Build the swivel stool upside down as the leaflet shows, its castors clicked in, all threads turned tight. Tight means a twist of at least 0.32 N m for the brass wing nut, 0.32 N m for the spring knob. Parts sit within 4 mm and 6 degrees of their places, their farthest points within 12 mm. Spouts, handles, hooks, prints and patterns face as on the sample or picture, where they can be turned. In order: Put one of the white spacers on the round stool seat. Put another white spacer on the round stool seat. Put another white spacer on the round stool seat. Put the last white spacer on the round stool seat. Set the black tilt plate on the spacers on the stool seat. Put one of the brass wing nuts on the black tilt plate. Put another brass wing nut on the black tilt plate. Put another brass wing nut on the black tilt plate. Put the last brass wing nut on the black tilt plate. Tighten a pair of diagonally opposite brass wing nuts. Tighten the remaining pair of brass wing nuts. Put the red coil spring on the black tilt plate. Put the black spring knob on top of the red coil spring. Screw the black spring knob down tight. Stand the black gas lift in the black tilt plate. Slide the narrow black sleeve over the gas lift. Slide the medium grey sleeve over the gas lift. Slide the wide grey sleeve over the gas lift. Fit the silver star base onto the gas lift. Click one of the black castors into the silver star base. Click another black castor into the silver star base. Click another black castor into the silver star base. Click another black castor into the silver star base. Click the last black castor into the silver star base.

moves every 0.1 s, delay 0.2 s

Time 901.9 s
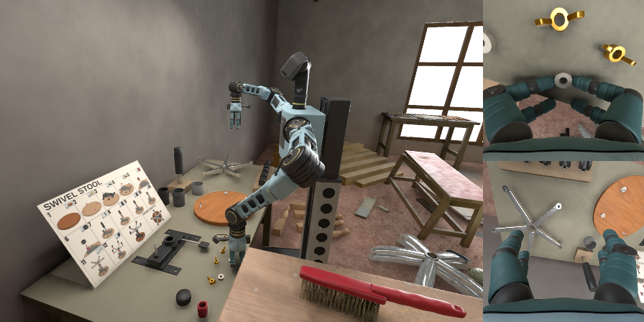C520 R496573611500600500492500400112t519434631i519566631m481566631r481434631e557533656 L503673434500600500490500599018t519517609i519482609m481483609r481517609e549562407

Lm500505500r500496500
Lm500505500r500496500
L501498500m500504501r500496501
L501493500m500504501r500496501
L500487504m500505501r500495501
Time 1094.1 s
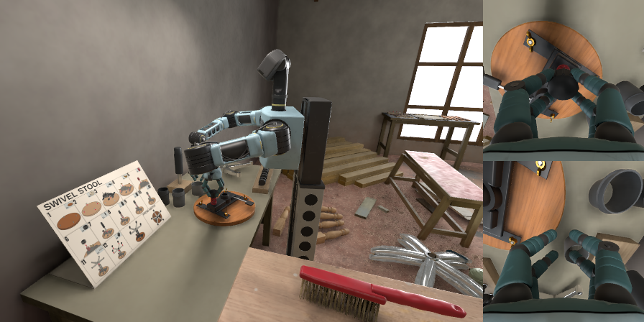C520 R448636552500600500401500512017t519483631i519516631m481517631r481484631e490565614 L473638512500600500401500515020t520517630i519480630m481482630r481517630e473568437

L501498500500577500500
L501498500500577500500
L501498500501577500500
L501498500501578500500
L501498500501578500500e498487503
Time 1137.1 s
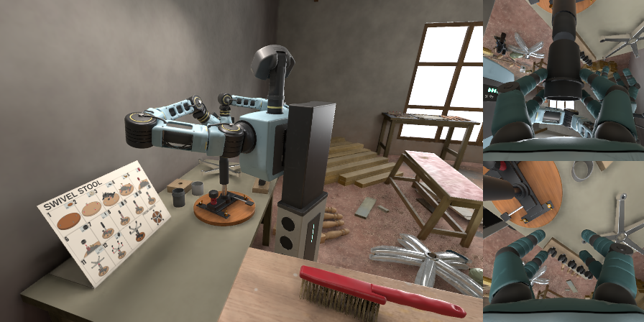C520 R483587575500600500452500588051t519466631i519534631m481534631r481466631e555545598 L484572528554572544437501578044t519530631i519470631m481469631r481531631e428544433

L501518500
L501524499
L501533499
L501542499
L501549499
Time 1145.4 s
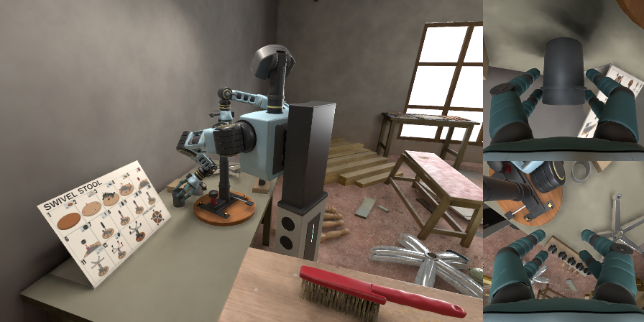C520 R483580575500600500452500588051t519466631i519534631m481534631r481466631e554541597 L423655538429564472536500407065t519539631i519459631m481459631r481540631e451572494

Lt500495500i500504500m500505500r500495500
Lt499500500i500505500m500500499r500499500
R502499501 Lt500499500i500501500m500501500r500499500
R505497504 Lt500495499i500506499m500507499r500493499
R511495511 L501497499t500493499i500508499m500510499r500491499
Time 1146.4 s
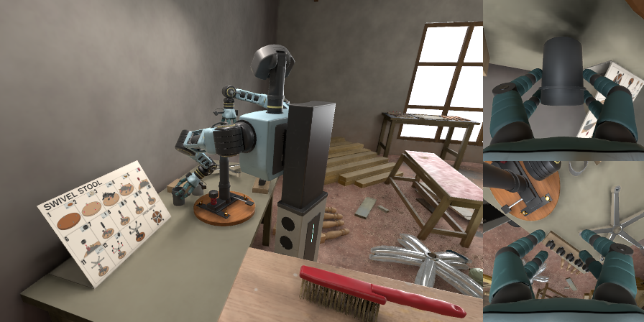C520 R489578582499600500452500588051t519466631i519534631m481534631r481466631e560542599 L423652539429564473536500407055t519534631i519463631m481463631r481534631e450571494

R531507533 L493454481
R522508522 L495449460
R513506512 L498451442
L500457429
L503468421
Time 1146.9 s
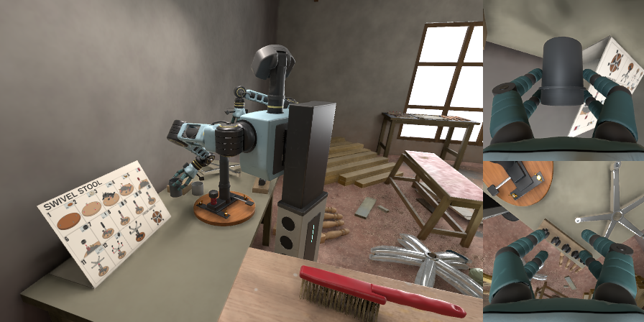C520 R502579596499600500452500588051t519466631i519534631m481534631r481466631e575545601 L420637534429565473535500406055t519534631i519463631m481463631r481534631e443560490

R501500500 L504478417
L505491415
L505503415e484494441
L505514419e488503445
L505522426e492511452
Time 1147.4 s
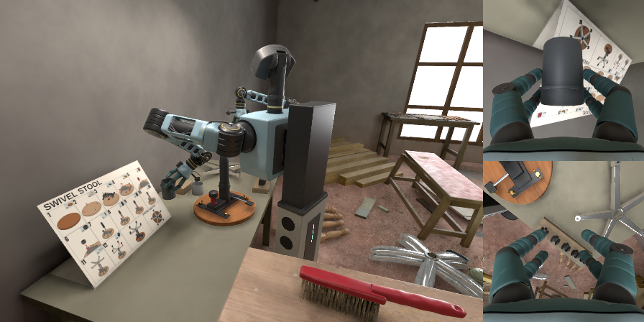C520 R503580597500600500452500588051t519466631i519534631m481534631r481466631e577545601 L421627503428565474535501406055t519534631i519463631m481463631r481534631e431546467

L504523439e495519456
L503520455e497517466
L503513471e499514477
hold
hold
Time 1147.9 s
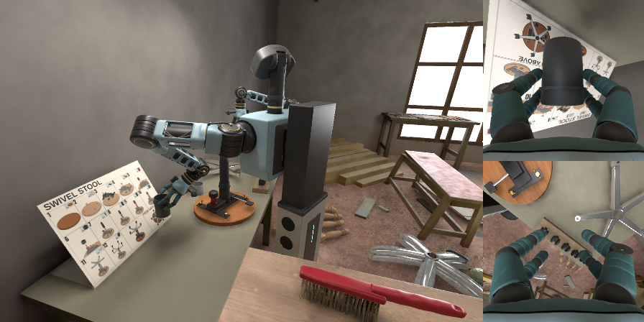C520 R503580597500600500452500588051t519466631i519534631m481534631r481466631e577546601 L421634478429565473536500407055t519534631i519463631m481463631r481534631e427549447

hold
L500500499
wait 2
B499497505
B498490515
B496483527
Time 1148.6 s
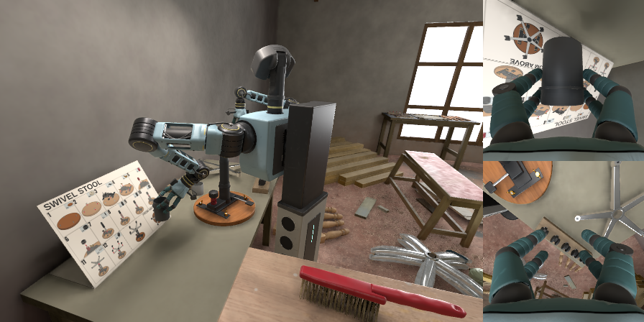C520 R503580597500600500452500588051t519466631i519534631m481534631r481466631e577546601 L421635476429565472536500407055t519534631i519463631m481463631r481534631e426551444

L502498500500500501500 B495476537
B494470546
R502500500 L502499500 B493464555
B492459563
B492455570
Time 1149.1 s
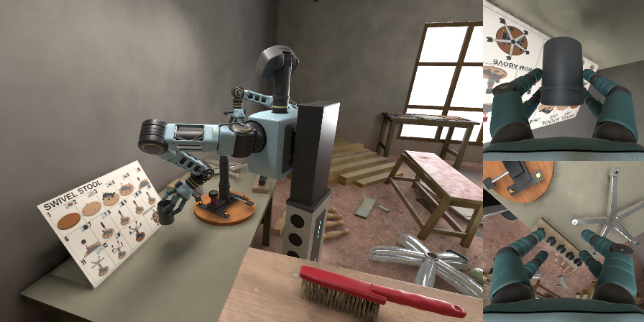C520 R498580598500600500443500582051t519466631i519534631m481534631r481466631e571546609 L430635468432564465546500411055t519534631i519463631m481463631r481534631e439551437

B492452575
B492450579
B491448581
B491447582
B491448581
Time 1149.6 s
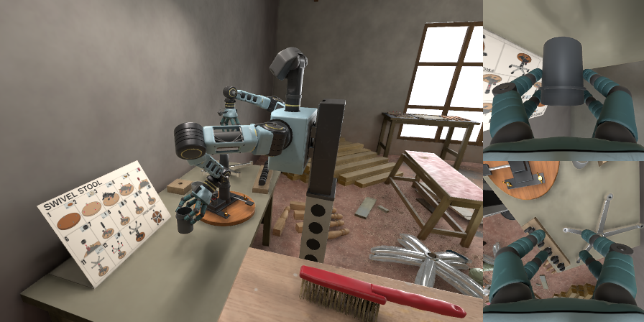C520 R487580597500600500424500565051t519466631i519534631m481534631r481466631e555546627 L454635455443564449567500426055t519534631i519463631m481463631r481534631e471551427

B492449578
B492452574
B492455570
B493460563
B493465555
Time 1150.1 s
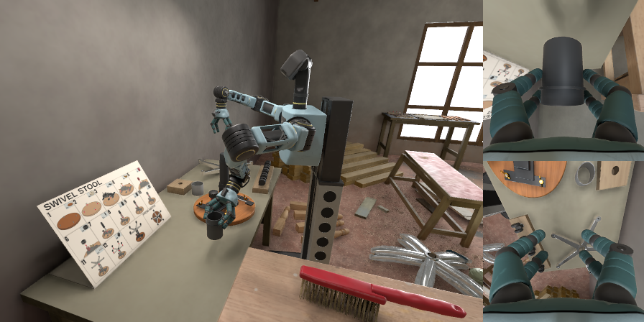C520 R475580594500600500409500540051t519466631i519534631m481534631r481466631e531546641 L485635448460564434586500448055t519534631i519463631m481463631r481534631e508551425

B494471546
B495477537
B497483526
B498490515
hold
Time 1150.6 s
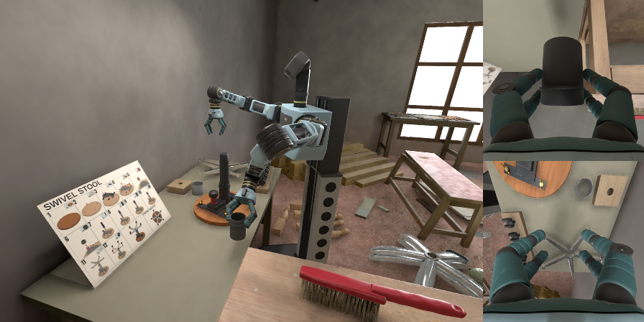C520 R468580589500600500402500522051t519466631i519534631m481534631r481466631e514546647 L506635448474564428594500466055t519534631i519463631m481463631r481534631e533551430

hold
hold
hold
hold
L500494504503497502500
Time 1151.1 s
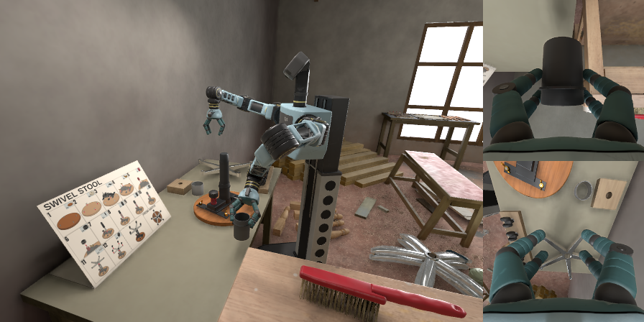C520 R467580588500600500402500519051t519466631i519534631m481534631r481466631e511546647 L508635448476564427595500468055t519534631i519463631m481463631r481534631e536551431

L498488508508493504500
L495475515516484509500
L492464523523475512500
L489452530529465515500
L487445536533458515500
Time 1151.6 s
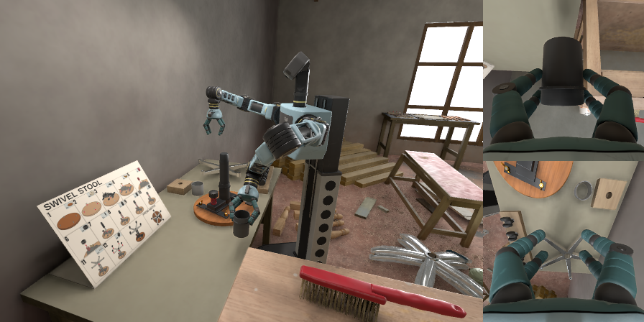C520 R467580588500600500402500519051t519466631i519534631m481534631r481466631e511546647 L508632450478568430597506475055t519534631i519463631m481463631r481534631e538549430

L485440540534453513500
L484439542533449510500
L483440545531446506500e497482505
L483441546529444502500e491482509
L482443549527443497500e484483514
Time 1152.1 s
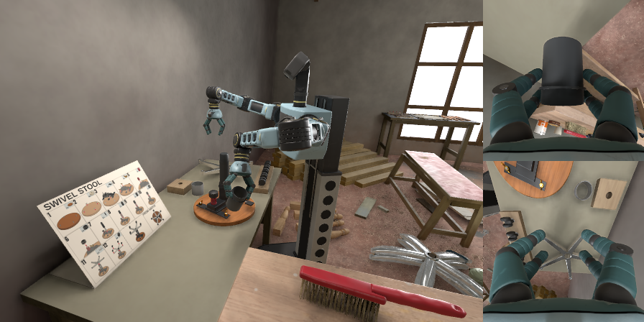C520 R467580588500600500402500519051t519466631i519534631m481534631r481466631e511546647 L503612464495590458591522536055t519534631i519463631m481463631r481534631e546543426

L482445550525442492500e481486516
L481448552522442487500e476486521
L481451554519442482500
L480455557516443478500
L479459559514444473500
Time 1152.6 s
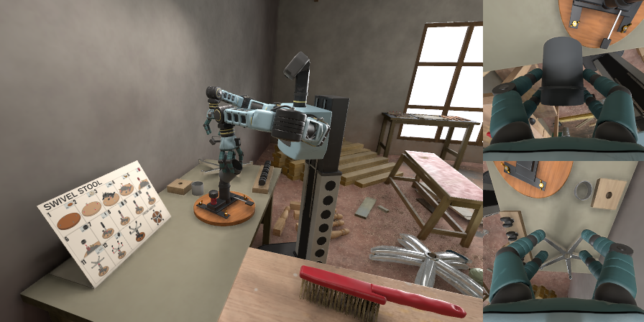C520 R467580588500600500402500519051t519466631i519534631m481534631r481466631e511546647 L496590484518598498537495593055t519534631i519463631m481463631r481534631e541537431

L478465561512446469500
L477471563510449465500
L478480562508454463500e470505535
L480489557506460464500
L485497545504470471500
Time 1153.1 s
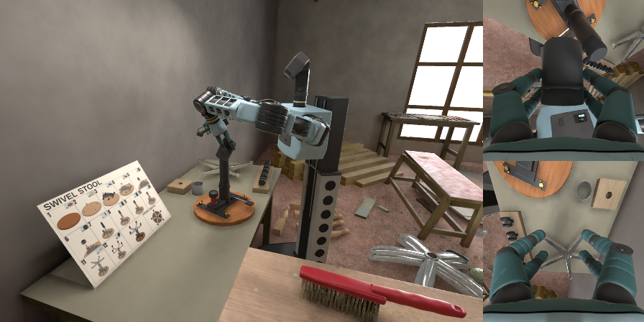C520 R467580588500600500402500519051t519466631i519534631m481534631r481466631e511546647 L489574508538585537459480589055t519534631i519463631m481463631r481534631e529535442

L490501532503479479500
L496504520502488487500
L501504512
L504503508
L505502505
